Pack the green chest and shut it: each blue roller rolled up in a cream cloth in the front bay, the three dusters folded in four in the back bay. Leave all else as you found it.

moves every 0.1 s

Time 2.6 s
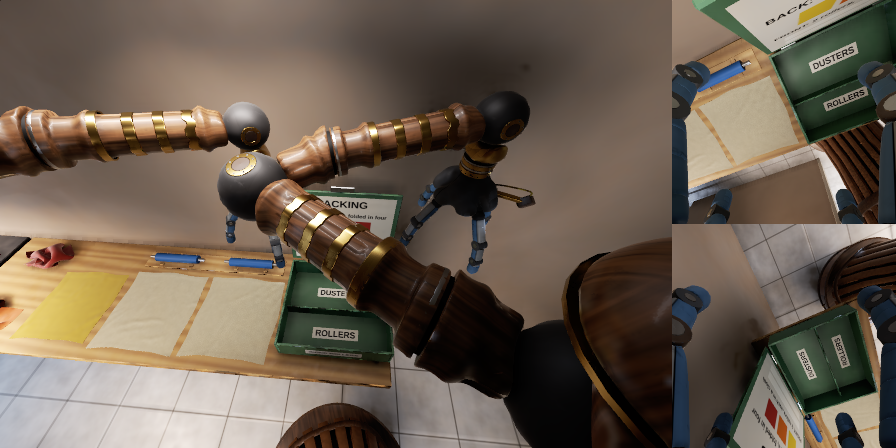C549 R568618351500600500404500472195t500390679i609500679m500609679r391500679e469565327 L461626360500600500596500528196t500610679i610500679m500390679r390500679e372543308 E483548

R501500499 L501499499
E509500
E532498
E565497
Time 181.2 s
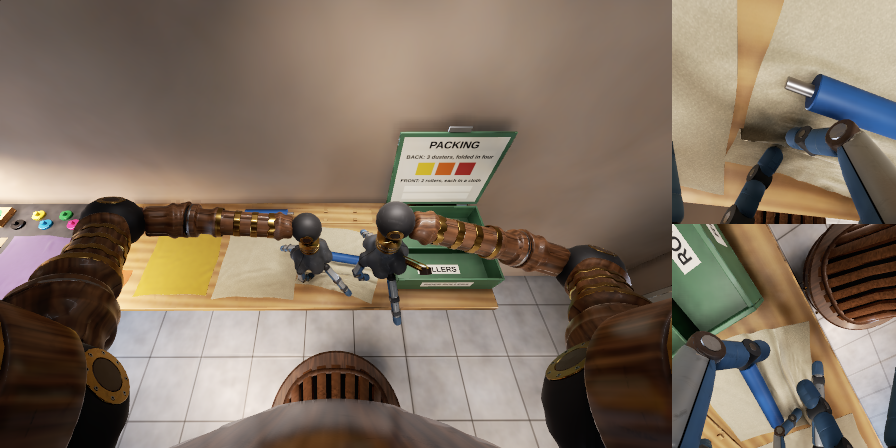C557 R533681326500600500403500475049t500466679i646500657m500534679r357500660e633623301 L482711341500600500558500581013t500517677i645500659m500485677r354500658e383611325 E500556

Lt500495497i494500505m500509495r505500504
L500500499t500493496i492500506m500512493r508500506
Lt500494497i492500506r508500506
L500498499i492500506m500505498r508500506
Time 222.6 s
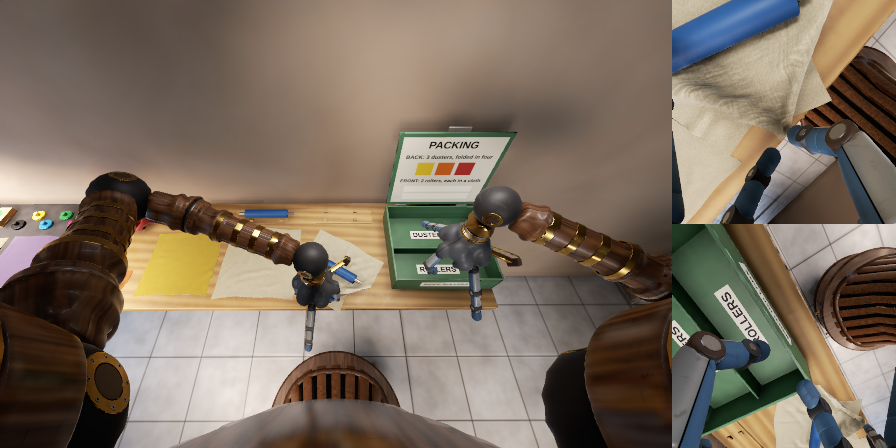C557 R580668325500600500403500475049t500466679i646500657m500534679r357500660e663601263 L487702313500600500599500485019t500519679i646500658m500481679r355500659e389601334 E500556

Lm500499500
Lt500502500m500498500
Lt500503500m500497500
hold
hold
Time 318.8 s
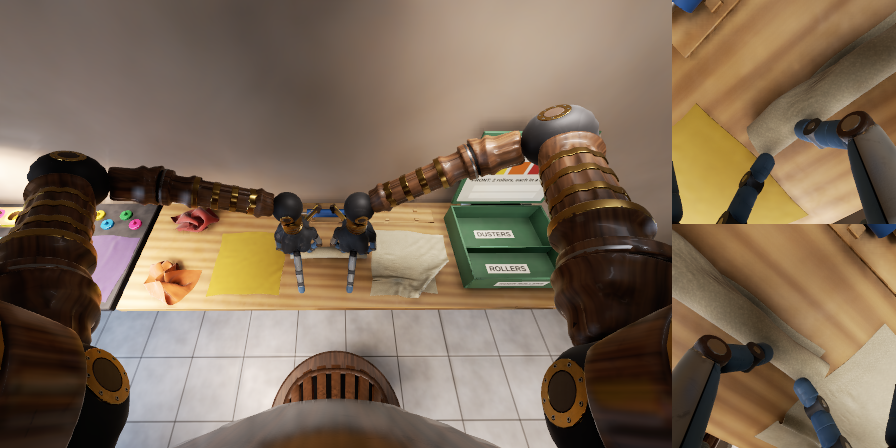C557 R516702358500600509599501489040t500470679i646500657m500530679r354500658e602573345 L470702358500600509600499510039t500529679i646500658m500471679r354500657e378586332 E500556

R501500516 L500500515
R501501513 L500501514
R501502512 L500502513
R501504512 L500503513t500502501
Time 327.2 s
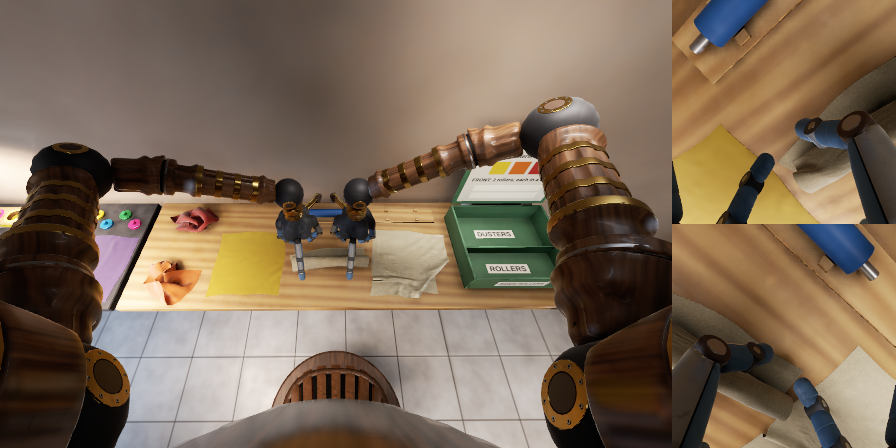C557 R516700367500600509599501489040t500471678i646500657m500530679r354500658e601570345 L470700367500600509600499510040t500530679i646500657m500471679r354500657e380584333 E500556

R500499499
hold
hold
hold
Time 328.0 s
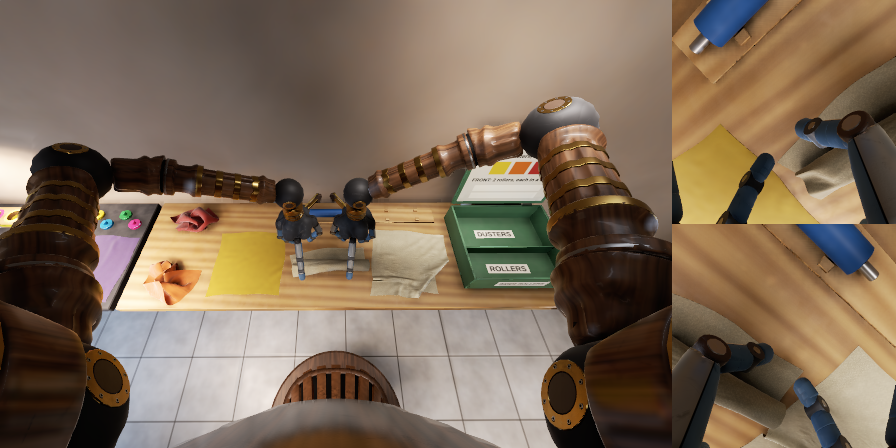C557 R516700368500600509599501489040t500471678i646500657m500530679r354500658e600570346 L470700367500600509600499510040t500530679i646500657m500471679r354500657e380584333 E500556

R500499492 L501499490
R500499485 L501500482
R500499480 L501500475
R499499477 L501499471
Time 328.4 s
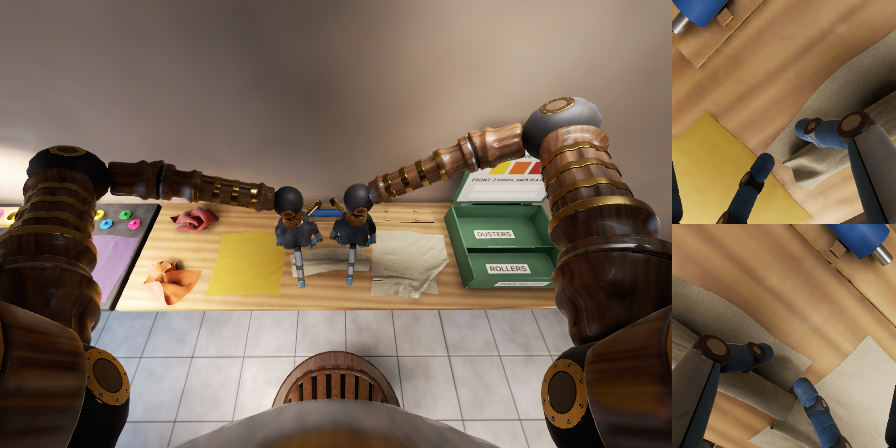C557 R516700361500600509599501489040t500471678i646500657m500530679r354500658e601570345 L470700359500600509600499510040t500530679i646500657m500471679r354500657e379584332 E500556

R499499476 L501499471
R499499476 L501500472
R500499478 L501501473
R500499481 L501500476
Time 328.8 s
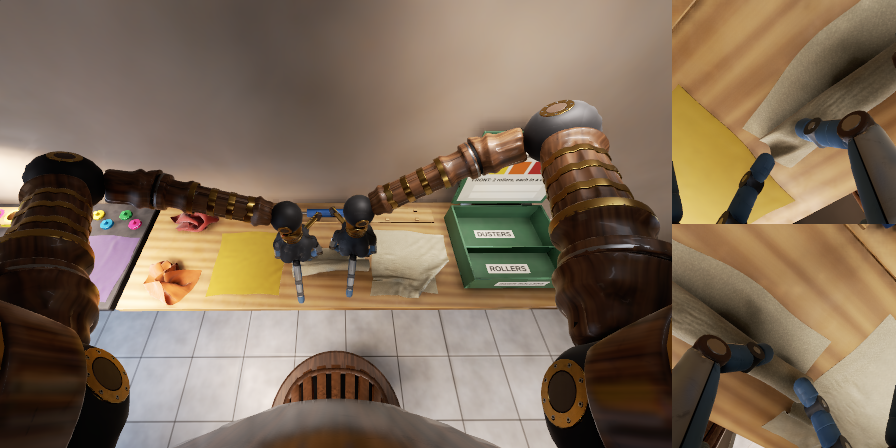C557 R516700352500600509599501489040t500471678i646500657m500530679r354500658e602571345 L471701347500600509600499510040t500530679i646500657m500471679r354500657e377586330 E500556

R499499486 L501500483
R500500491 L501501488
R500500495 L500502494
L500504498
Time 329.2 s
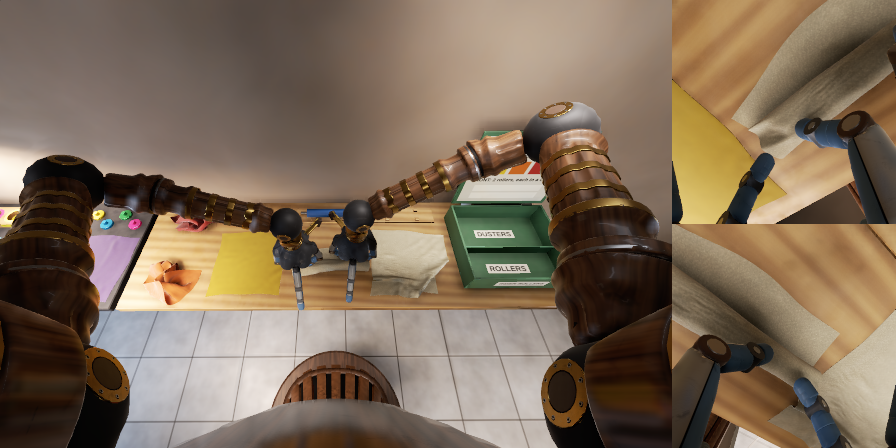C557 R515700349500600509599501489040t500471678i646500657m500530679r354500658e602572345 L471701344500600509600499510040t500530679i646500657m500471679r354500657e376587330 E500556

L500504499
L501504499
L500502503
L499501507
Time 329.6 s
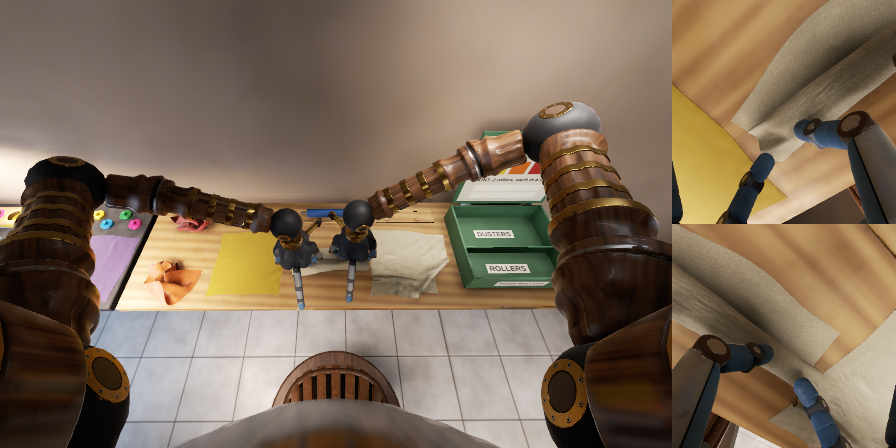C557 R515700349500600509599501489040t500471678i646500657m500530679r354500658e602572345 L471702345501600509600498509039t500529678i646500657m500471679r354500657e376588330 E500556

L499500510
L500500510
L500501510t500501501
L500501509
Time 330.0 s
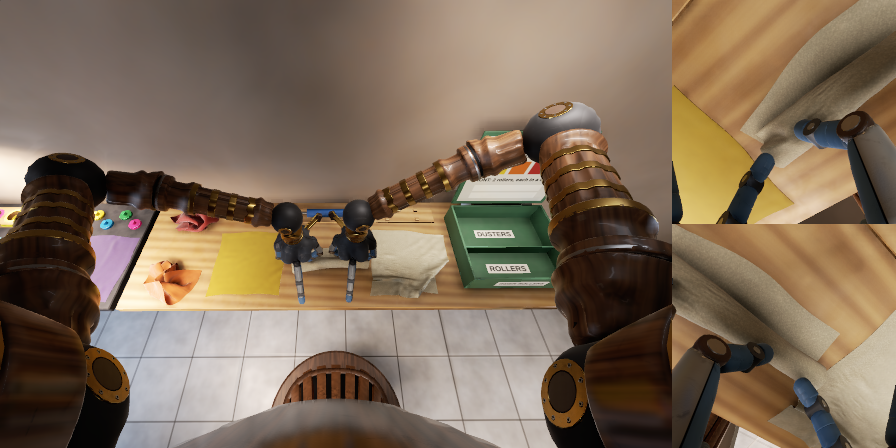C557 R515700349500600509599501489040t500471678i646500657m500530679r354500658e602572345 L471702349501600509600498510039t500529678i646500657m500471679r354500657e377587330 E500556

R501501499 L500501510t500502501
R501503499 L500501510
R500506499 L500502510
R500508499 L500502510t500503501
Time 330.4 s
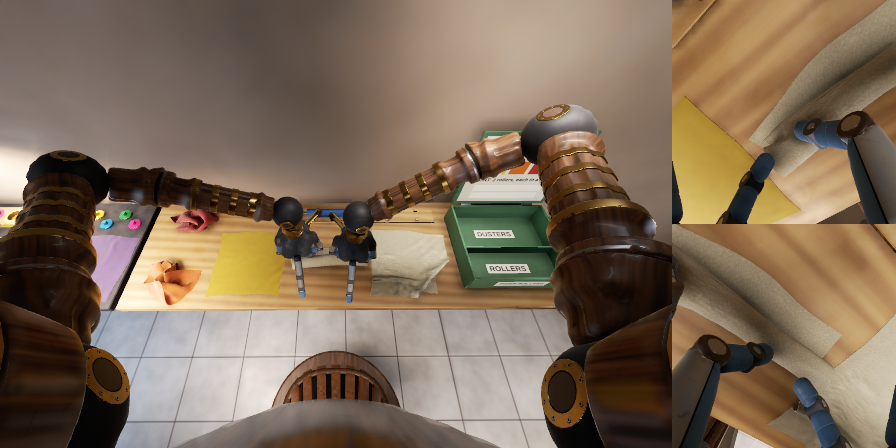C557 R515702349500600509599501489040t500471678i646500657m500530679r354500658e602573345 L471702354501600508600499510039t500529678i646500657m500471679r354500657e378586331 E500556

R500505503 L500502509
R501500507t500499501 L500501508e503503501
R502500509 L500496505t500499500
R501500509t500498501 L500491501
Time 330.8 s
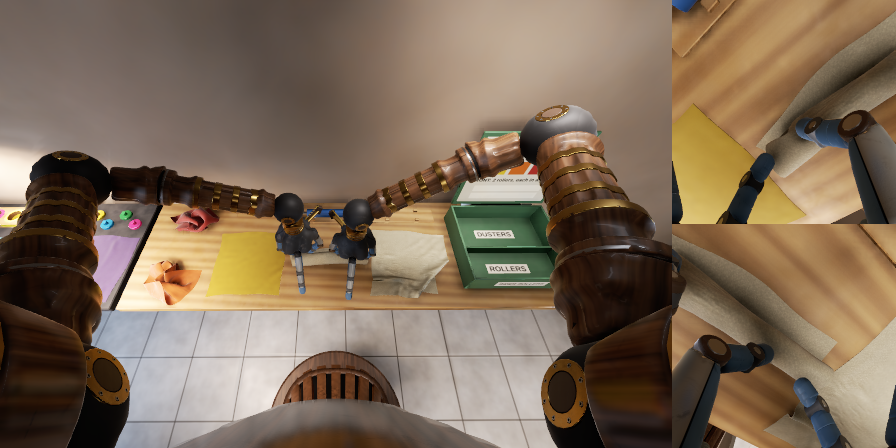C557 R515702352499600509599502489039t500471678i646500657m500530679r354500658e602573345 L471702357500600508600499510041t500531679i646500657m500471679r354500657e379587332 E500556

R501500509t500498501 L501492497
R501500510 L501495495
R501500510 L500499495
R501501510t500498501 L500503495
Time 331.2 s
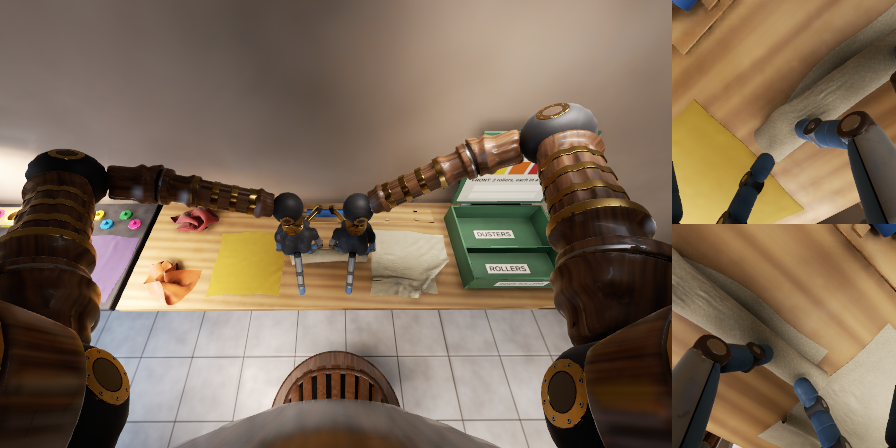C557 R515702357499600509599502489040t500471678i646500657m500530679r354500658e601573345 L471701355500600509600499510040t500530679i646500657m500471679r354500657e378585332 E500556

R501501509 L500506496
R501502509 L500507499
R500502509t500498501 L501504504
R500501509 L500502507
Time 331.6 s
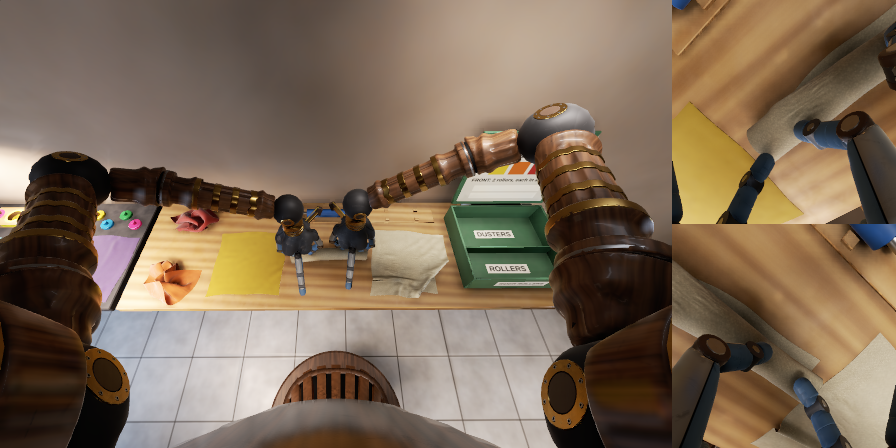C557 R515703361500600509599501489041t500469679i646500657m500530679r354500658e601573346 L471702356501600509600498509038t500528678i646500657m500471679r354500657e378587332 E500556

R500496506t500501500 L499501509
R501491501 L499501509t500502501
R501491497 L500501509t500502501
R500495494 L500501510t500503501
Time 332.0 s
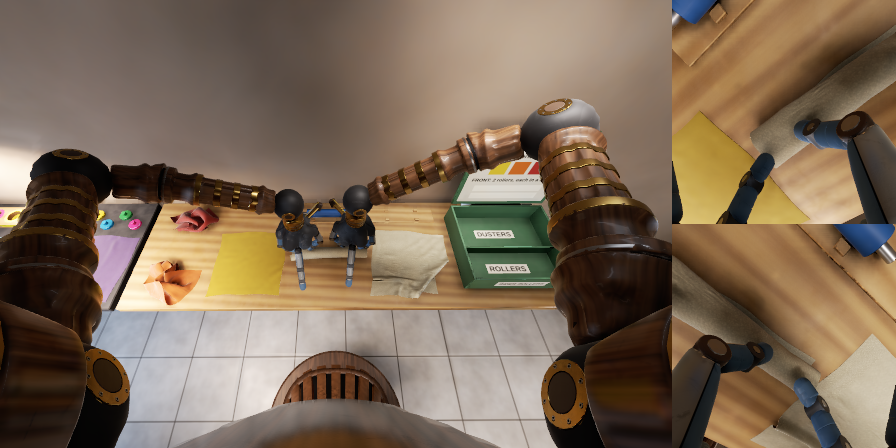C557 R516700361500600509599501489040t500470679i646500657m500530679r354500658e601571345 L471702360501600508600498510038t500528678i646500657m500471679r354500657e379586332 E500556

R500500494 L500501510
R500503495 L500501509
R500506497 L500501509
R501508499 L501501509t500502501
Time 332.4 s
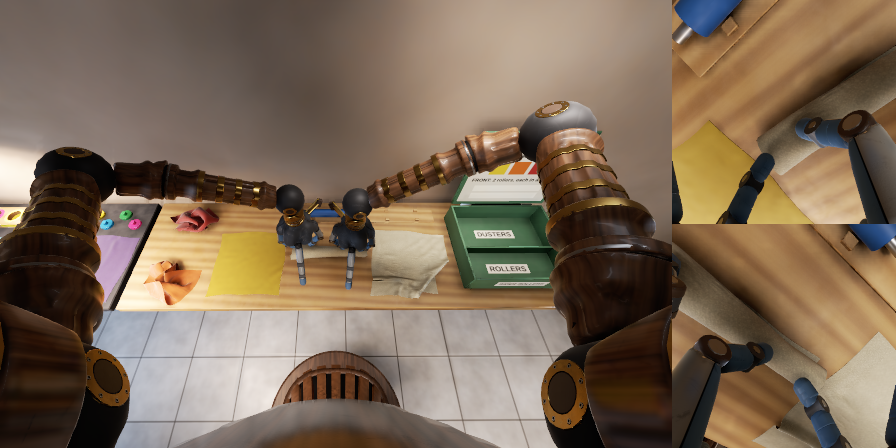C557 R515702360500600509599501489039t500471679i646500657m500530679r354500658e601572345 L471703364500600508600499510041t500531679i646500657m500471679r354500657e380586333 E500556

R501504503 L501500509t500499500
R502502507 L500500509
R502502510 L500496505
R502501510t500498501 L500491501
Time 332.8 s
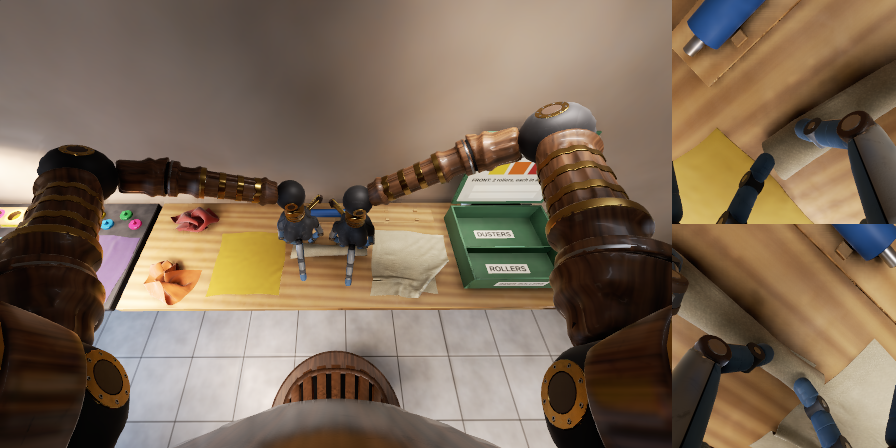C557 R515702363499600509599502489039t500471679i646500657m500530679r354500658e601572345 L471702368500600508600499510040t500530679i646500657m500471679r354500657e382585334 E500556

R502501510 L500491497
R501501509 L500495495
R500500509 L501499494
R500499510 L501503495
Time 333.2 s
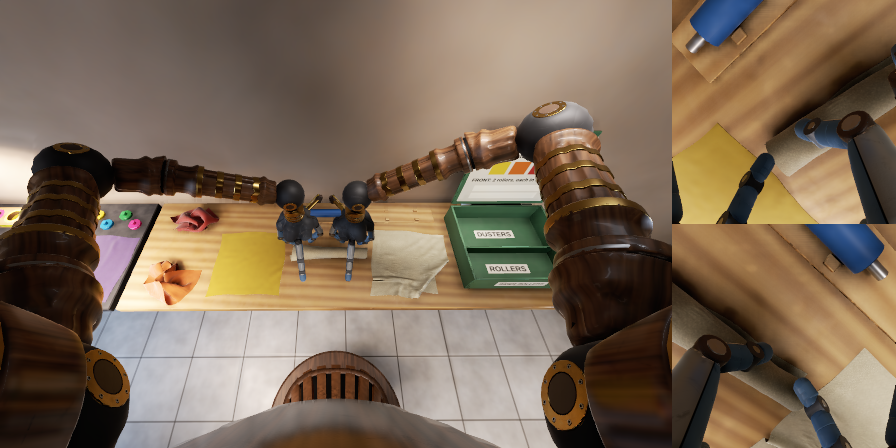C557 R516703368500600508599501489041t500470679i646500657m500530679r354500658e600572346 L471700366500600509600499510040t500530679i646500657m500471679r354500657e381584333 E500556

R501499509t500501499 L501506496
R501500508 L500508498
R500500505 L500505499
hold
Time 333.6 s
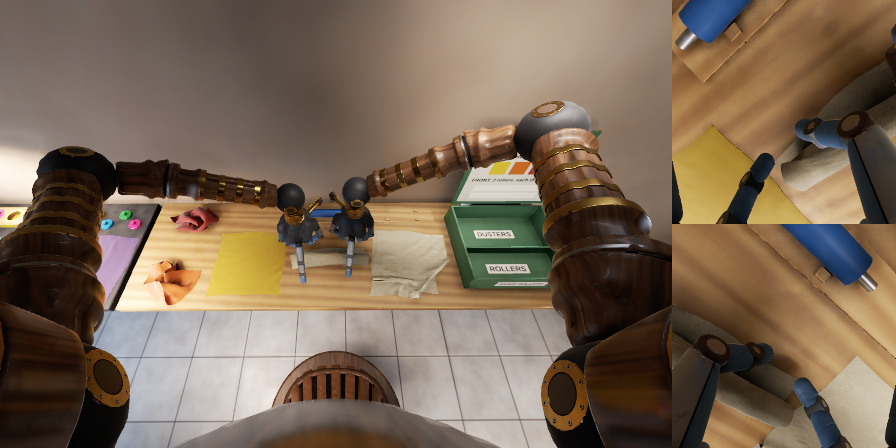C557 R515703371500600508599501489040t500471678i646500657m500530679r354500658e599572346 L471703366500600509600499510040t500530679i646500657m500471679r354500657e381586333 E500556

hold
hold
R501499499
R500497494 L501497495
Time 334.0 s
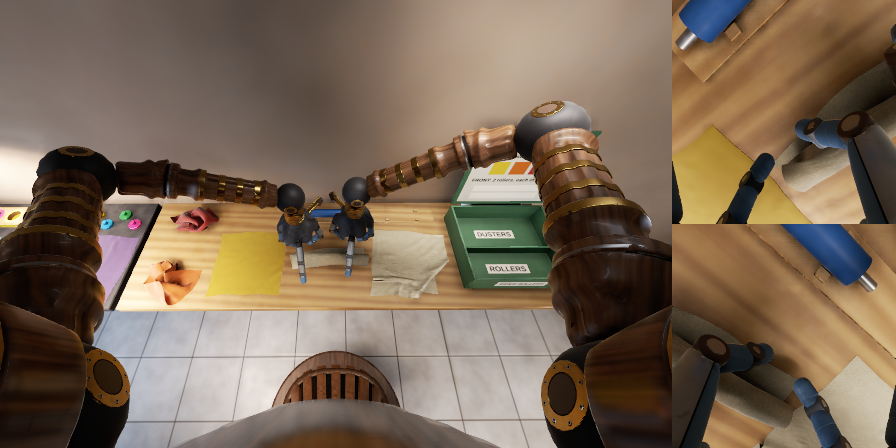C557 R516703371500600509599501489040t500471678i646500657m500530679r354500658e599572346 L471703365500600509600499510040t500530679i646500657m500471679r354500657e381586333 E500556

R499494484 L502493488
R498492475 L502491482
R498492471 L502491478
R499495472 L502494478
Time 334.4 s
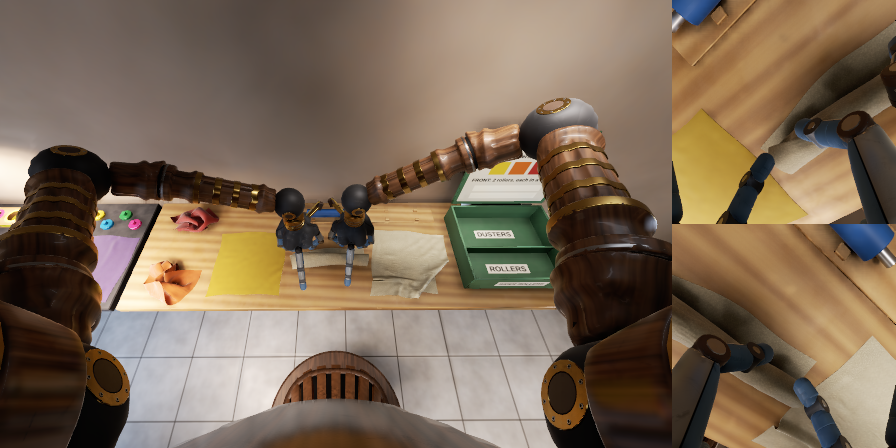C557 R514700360500600509599501489040t500471678i646500657m500530679r354500658e600571346 L471700358500600509600499510040t500530679i646500657m500471679r354500657e379584333 E500556

R500498475 L502497481
R500500478e497500501 L501500484
R500501480e496501501 L501501485
R500502483e498504500 L500502487
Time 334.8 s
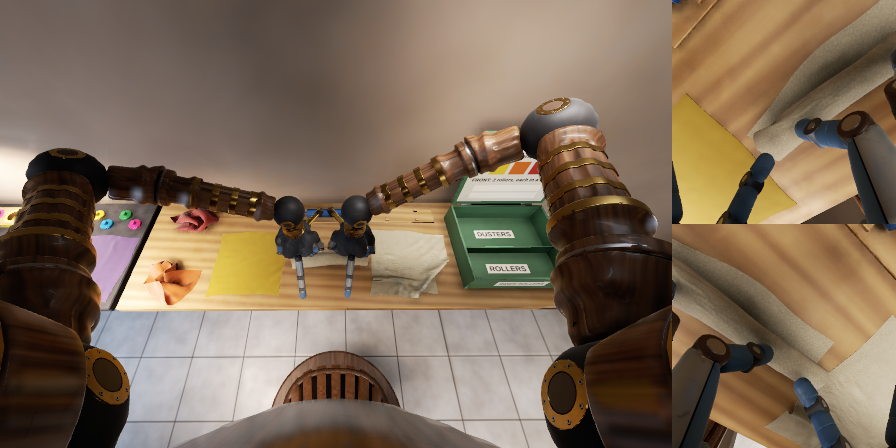C557 R514700351500600509599501489040t500471678i646500657m500530679r354500658e601571346 L472700351500600509600499510040t500530679i646500657m500471679r354500657e378585332 E500556

R500502487e501506499 L500502489
R501502491e499504500 L500502493
R501503496e500503500 L501502497
R501504499 L501504499
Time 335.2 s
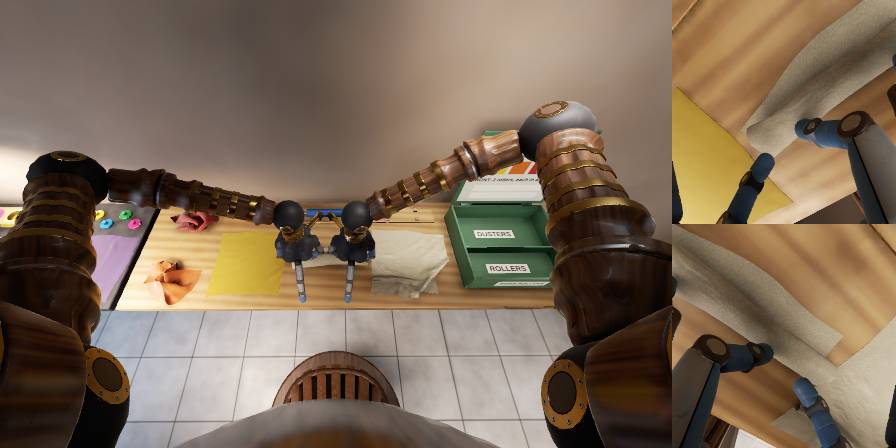C557 R514701349500600509599501489040t500471678i646500657m500530679r354500658e601572345 L472701349500600509600499510040t500530679i646500657m500471679r354500657e378586331 E500556

R500505500 L500505500
R500505499 L500505499
R501503499 L500504499
R501502500t500499501
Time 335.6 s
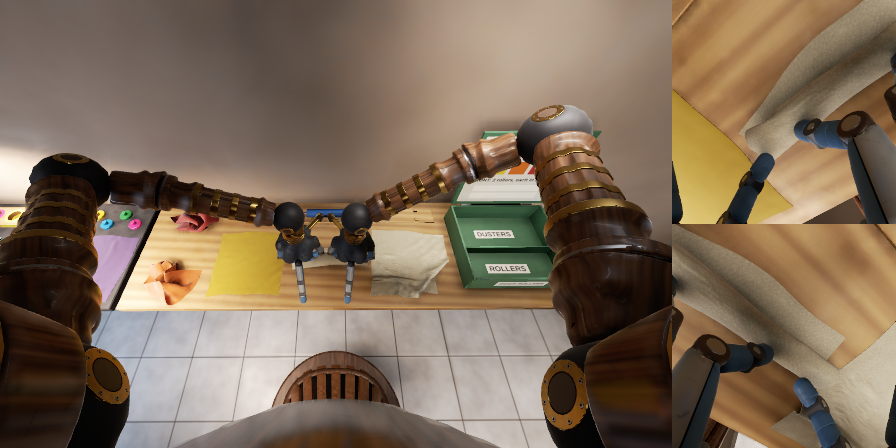C557 R514703349499600509599502489039t500471678i646500657m500530679r354500658e600574346 L472702349501600509600498509039t500529678i646500657m500471679r354500657e378588331 E500556

R501502502 L499503501
R501502504 L499502503
R502501506t500498502 L499502506t500502501
R502501507t500497502 L499502507
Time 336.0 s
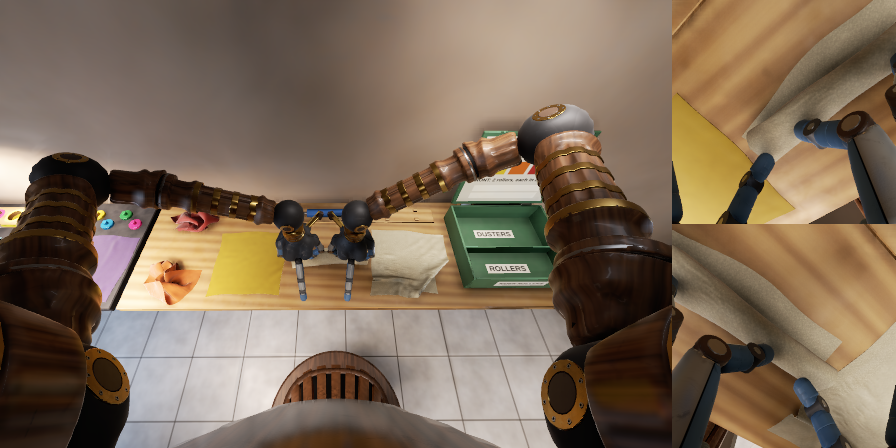C557 R514702351499600509599502489039t500471678i646500657m500530679r354500658e601573346 L472702352501600509600498510039t500529678i646500657m500471679r354500657e378587331 E500556

R501501507 L499501507
R501501508 L500501507t500502502
R501501509t500497502 L500502508t500503502
R501502509 L499502509
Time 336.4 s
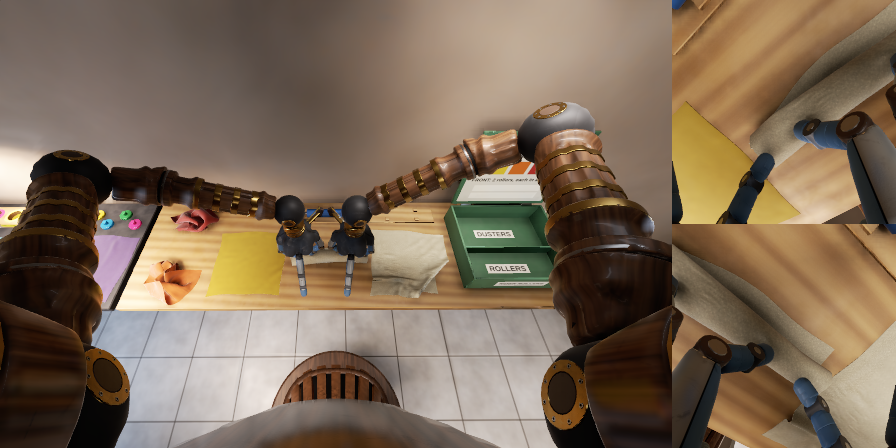C557 R514702355499600509599502489039t500472679i646500657m500530679r354500658e600573346 L472702355501600509600498510038t500528678i646500657m500471679r354500657e379587332 E500556

R501502509t500496502 L499502509
R501502509 L499502509
R501502508 L500502508
R501502507 L500502507t500504501
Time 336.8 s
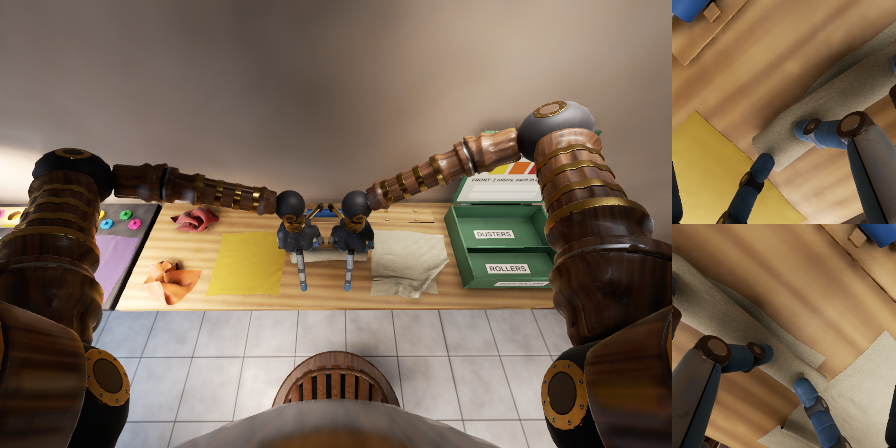C557 R514702359499600509599502489040t500470679i646500657m500530679r354500658e600572346 L472702359501600509600498510039t500529679i646500657m500471679r354500657e380586333 E500556

R501503506 L500502506
R500502505 L501502505
R500502503t500497501 L501501503
R500502501 L501501502
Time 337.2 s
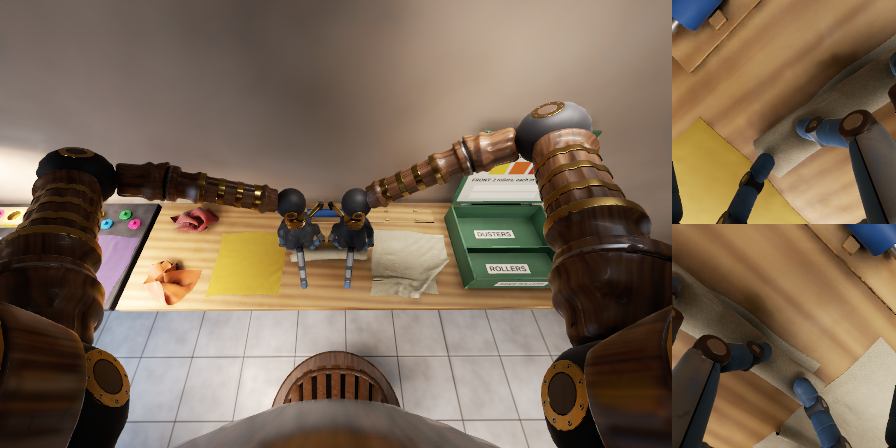C557 R515703361500600509599501489042t500468680i646500657m500530679r354500658e600572346 L472703361500600508600499510042t500532680i646500657m500471679r354500657e381586333 E500556

R500500500t500499500 L500500500t500499500
L500499499t500498500
Rt500500499 Lt500497499
Rt500502499
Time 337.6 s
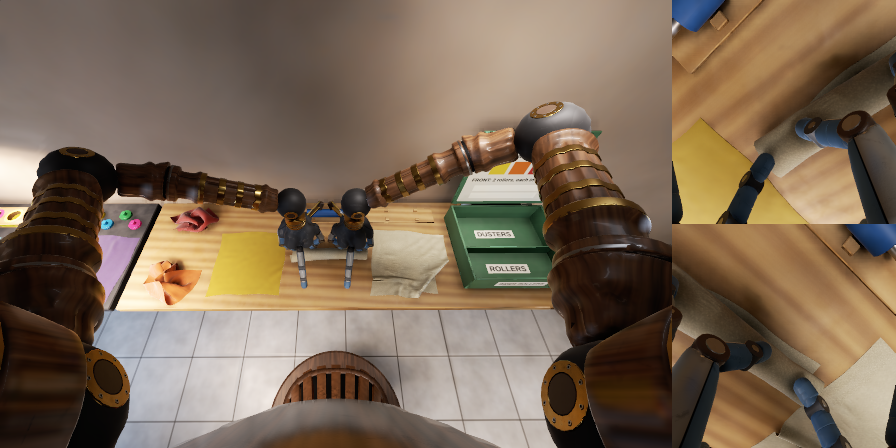C557 R515703361500600509599501489042t500468679i646500657m500530679r354500658e599572346 L472703362500600509600499510040t500530679i646500657m500471679r354500657e381586333 E500556

hold
hold
Rt500501500
L500496499
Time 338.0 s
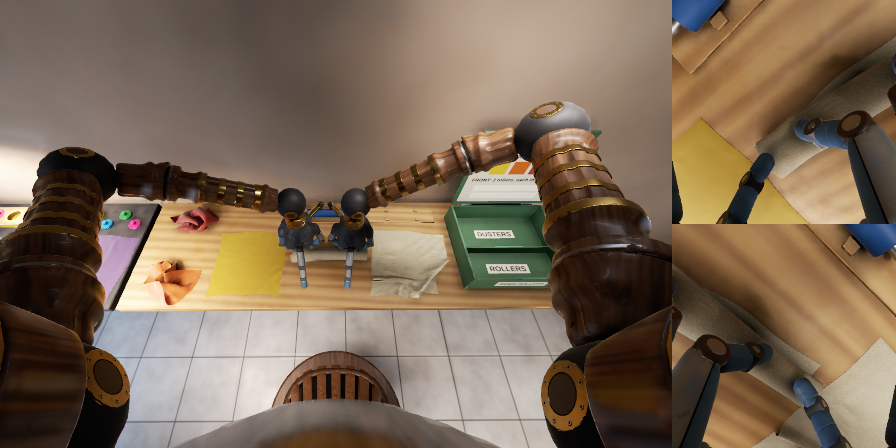C557 R514703361500600509599501489040t500470679i646500657m500530679r354500658e599572346 L472703361500600509600499510040t500530679i646500657m500471679r354500657e381586333 E500556

L500491499
L501490495
L501495487
L501499482
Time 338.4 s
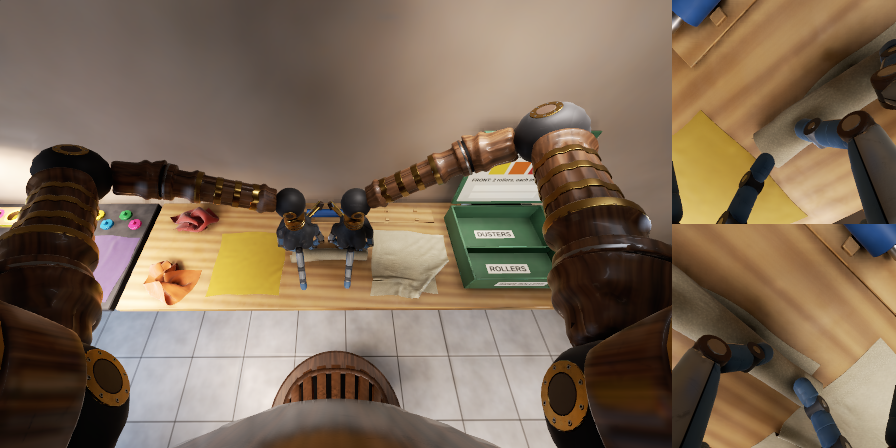C557 R514703361500600509599501489040t500470679i646500657m500530679r354500658e599572346 L472700358500600509600499510040t500530679i646500657m500471679r354500657e380584333 E500556

L500501480
L500502485
L500504492
L500505497
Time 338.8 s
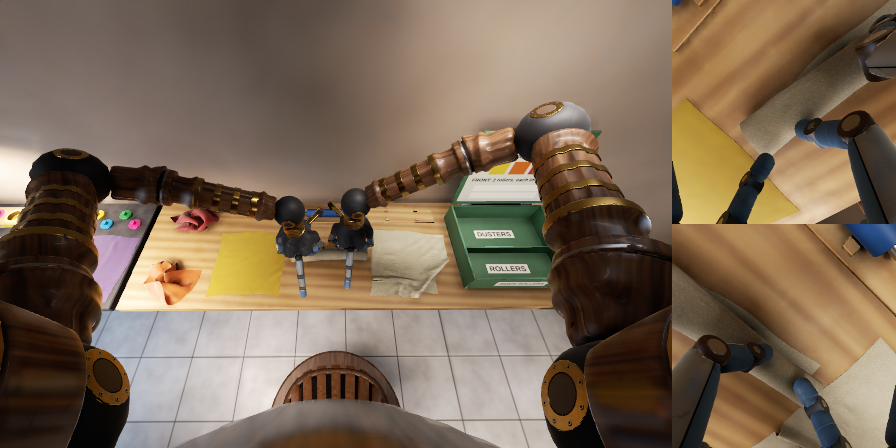C557 R515703361500600509599501489040t500470679i646500657m500530679r354500658e599572346 L472702353500600509600499510040t500530679i646500657m500471679r354500657e379586332 E500556

L500506499
L500504500
hold
L499503499t500502501
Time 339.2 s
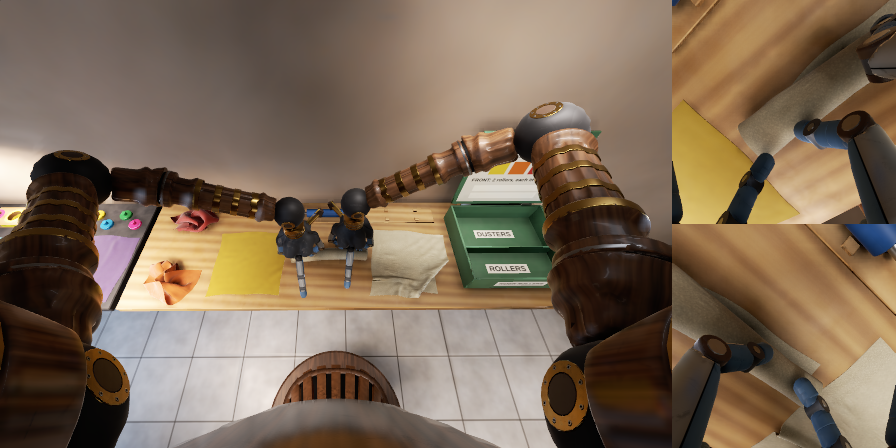C557 R514703361500600509599501489040t500470679i646500657m500530679r354500658e599573346 L472703354501600509600498509038t500528678i646500657m500471679r354500657e379587332 E500556

hold
Lt500502502
Lt500503502
hold
Lt500503502
hold
Lt500504502
hold
Lt500504502
hold
hold
Lt500505503
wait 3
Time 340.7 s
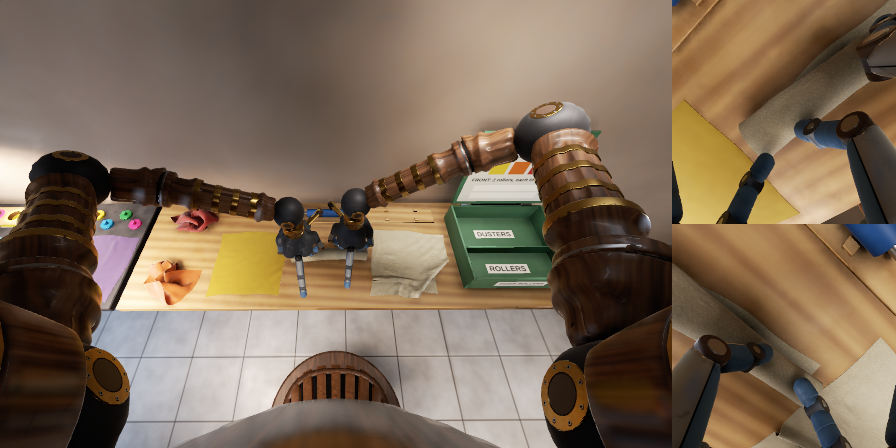C557 R514703361500600509599501489040t500470679i646500657m500530679r354500658e599573346 L472702354501600509600498509039t500529679i646500657m500471679r354500657e378586332 E500556

R501494499 Lt500505502
R501489498
R500491491 L500504499
R500498484 Lt500506502
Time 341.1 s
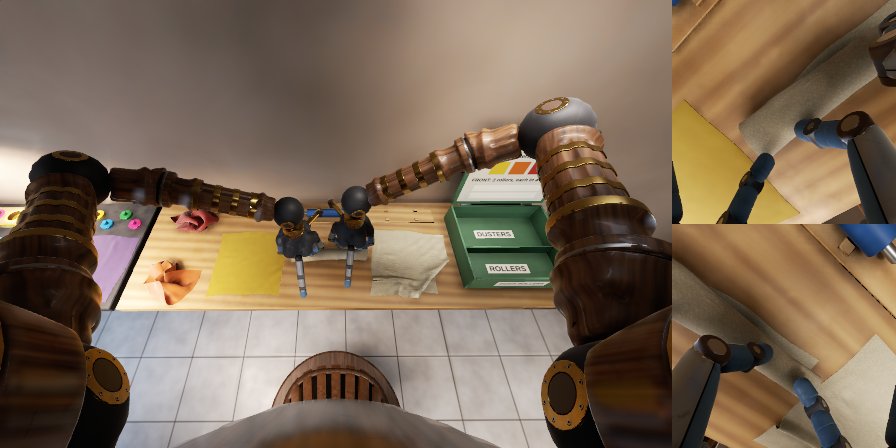C557 R514700360500600509599501489040t500470679i646500657m500530679r354500658e600570346 L472702354501600509600498509039t500529679i646500657m500471679r354500657e378587332 E500556

R501501481
R500502482
R500503489
R500505495
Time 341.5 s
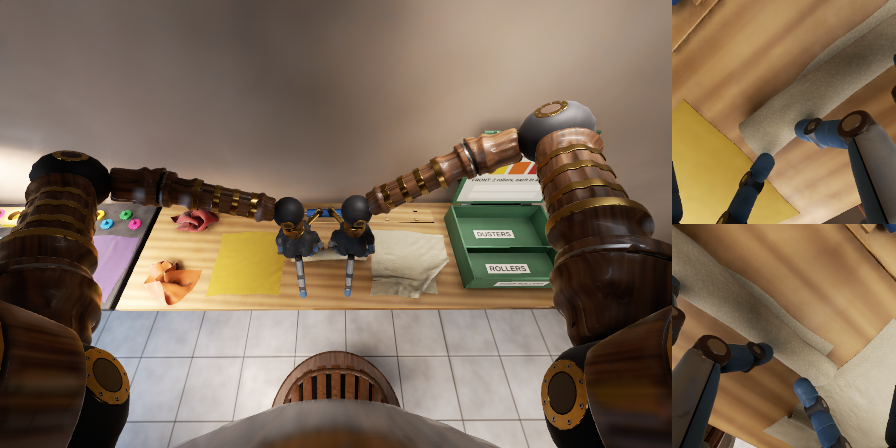C557 R514701354500600509599501489040t500470679i646500657m500530679r354500658e600572346 L472702354501600509600498509040t500530678i646500657m500471679r354500657e379587332 E500556

R501506499
R501505500
R501503499 Lt500506503
hold
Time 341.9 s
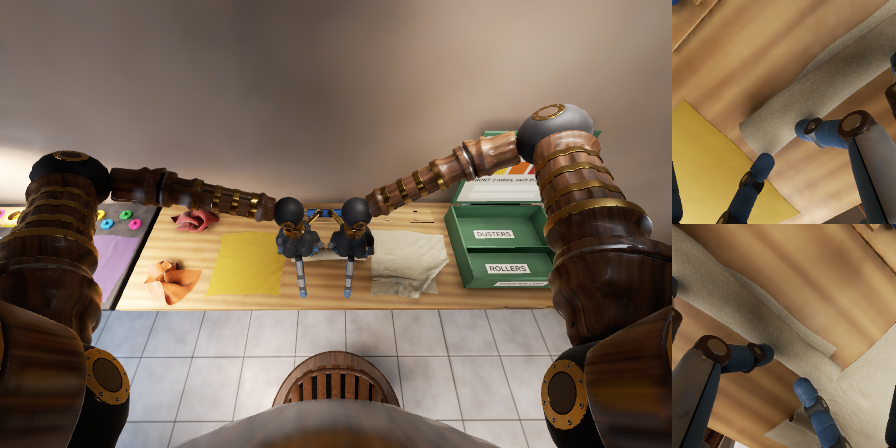C557 R514703353499600509599502489039t500472678i646500657m500530679r354500658e600573346 L472702354501600509600498509040t500530678i646500657m500471679r354500657e379587332 E500556

Rt500498501
hold
hold
R502502502t500497501 L500503502
R502501504 L500503504
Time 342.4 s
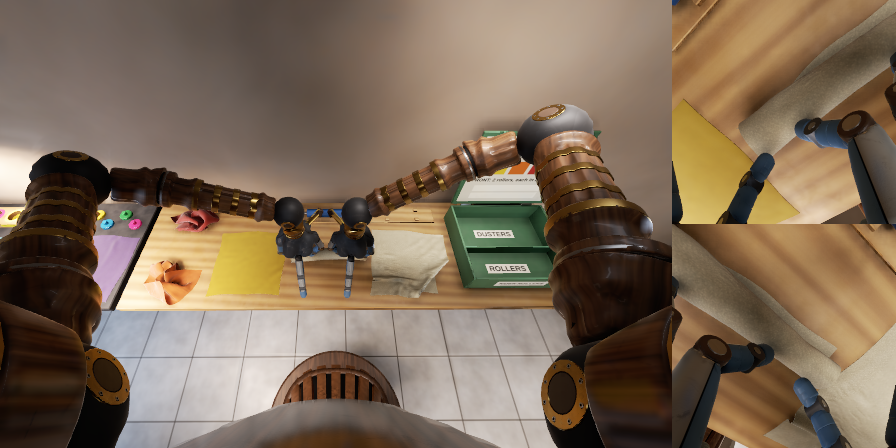C557 R514703354499600509599502489039t500472678i646500657m500530679r354500658e601573346 L472702354501600509600498509040t500530679i646500657m500471679r354500657e379586332 E500556

R502500506t500497502 L500502506
R501500506t500497502 L500501506
R501500507 L501501507
R501500507 L501501507
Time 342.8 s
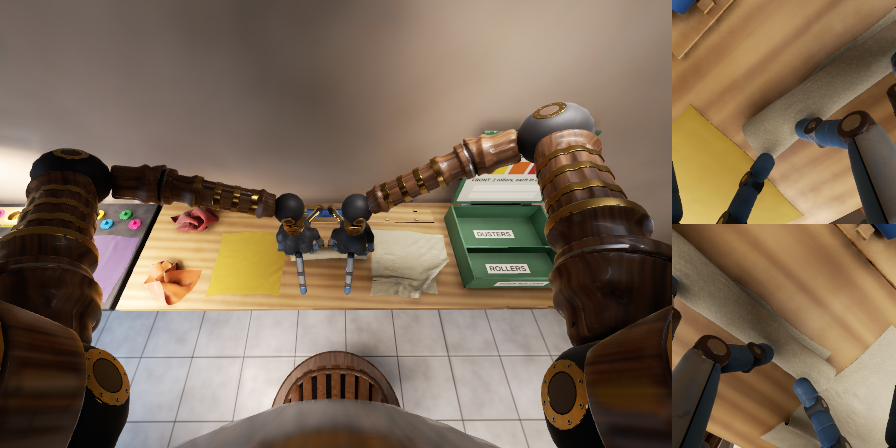C557 R514702356499600509599502489039t500471679i646500657m500530679r354500658e600572346 L472702357501600509600498509040t500530679i646500657m500471679r354500657e379586333 E500556

R501501507 L500502507t500505503e503504501
R501501506 L500502506
R501501506t500497502 L501502506
R501502507 L501503507t500505502
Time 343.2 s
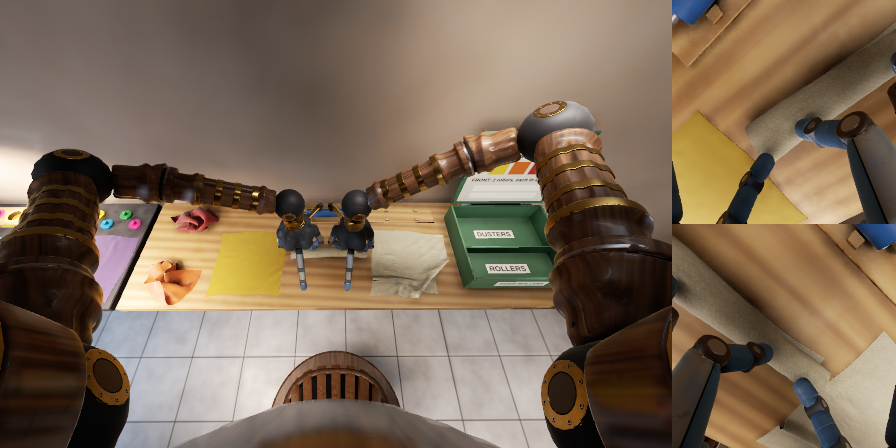C557 R514702359499600509599502489040t500470679i646500657m500530679r354500658e600572346 L472702360501600509600498510040t500530680i646500657m500471679r354500657e380586333 E500556

R501502507 L501503507
R501502507 L501503507
R501503507 L500503507
R501503507t500496501 L500504507t500505502
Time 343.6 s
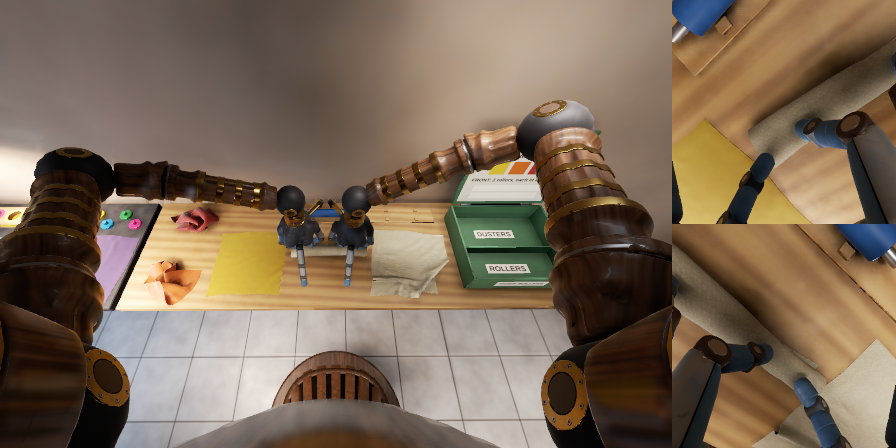C557 R514702363499600509599502489040t500471679i646500657m500530679r354500658e600572346 L472702363501600509600498510040t500530679i646500657m500471679r354500657e380586333 E500556

R501504507 L501504507
R501504506 L501504506t500505501
R501504504 L501503505
R501503503 L501503503
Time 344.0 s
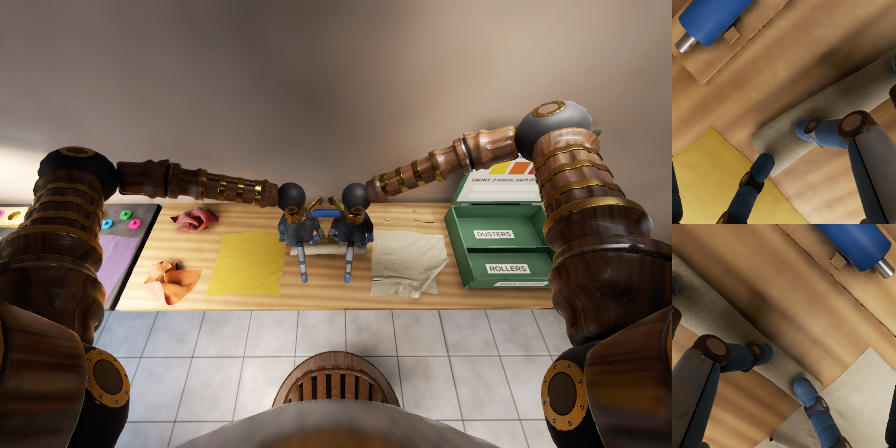C557 R515703366499600509599502489040t500470679i646500657m500530679r354500658e599572346 L472703366501600509600498510042t500532679i646500657m500471679r354500657e382586334 E500556

hold
R500502499 Lt500501500
Rt500499501 L500499499t500497499
Lt500496499
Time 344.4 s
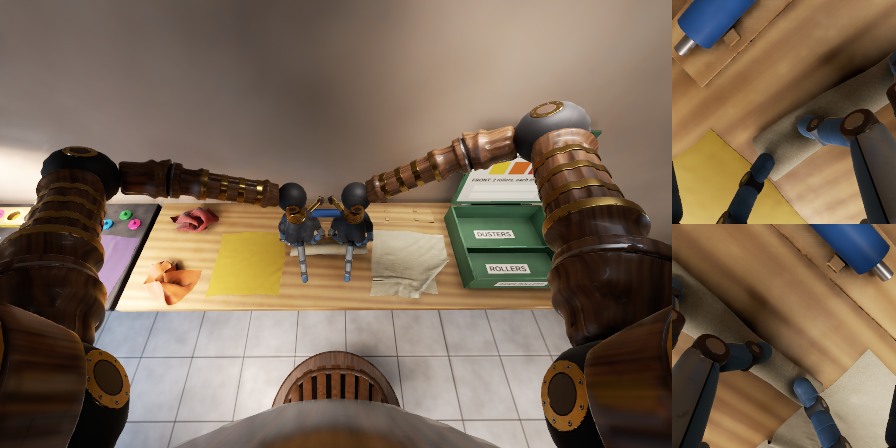C557 R514703366499600509599502489042t500469679i646500657m500530679r354500658e599572346 L472703366500600509600499510044t500534680i646500657m500471679r354500657e382586334 E500556

Rt500499501 Lt500496499
hold
Rt500499500 L500499499
Rt500499500 L500494499
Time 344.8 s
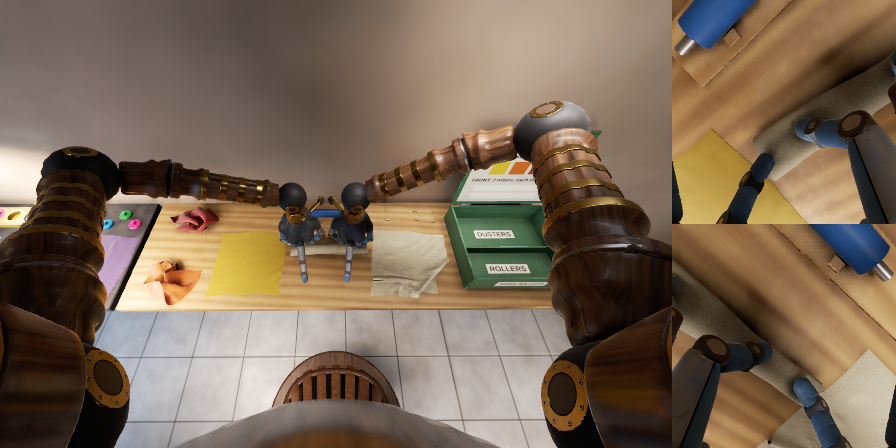C557 R514703366499600509599502489041t500470679i646500657m500530679r354500658e599572346 L472703366500600509600499510040t500530679i646500657m500471679r354500657e382586334 E500556

Rt500499500 L500489498
L500491492
L501497485
Rt500500501 L501500482
